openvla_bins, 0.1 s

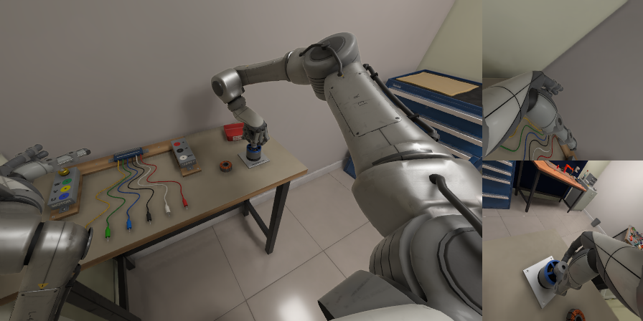R 49 -65 728, 0 75 66, 84 36 -40, 11, tips 17 31 122, 19 69 123, 7 47 72, -11 44 64. L -408 -21 431, 15 -59 79, 98 -2 -20, 104, tips 9 10 133, 25 -112 135, 7 -113 135, -11 -113 131. Base. Head -27 41. Camera 509, 0 -75 -66

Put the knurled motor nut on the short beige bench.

128 128 128 128 97 101 0 128 128 128 128 128 128 128 128 127 128 128 127 128 128 128 128 128 128 255 128 128 128 128 128 128 128 128 128 128 128 128 128 128 128 128 128
